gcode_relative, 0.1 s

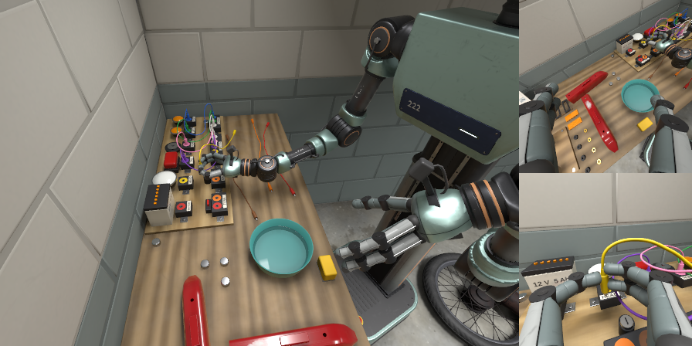R 605 -433 124, 83 -56 -1, -56 -83 0, 4, tips 0 -13 129, 12 6 131, -12 9 130. L 499 115 364, 56 -56 -61, -79 -57 -22, 126, tips 0 75 145, 12 -74 147, -12 -74 147. Base. Camera 764 257 710, -37 -64 -67, -88 48 2

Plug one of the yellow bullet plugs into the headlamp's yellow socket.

T1 G91 G1 X12.9 Y-9.3 Z-7.1 A0.3 B0.9 C-0.3 S0.0
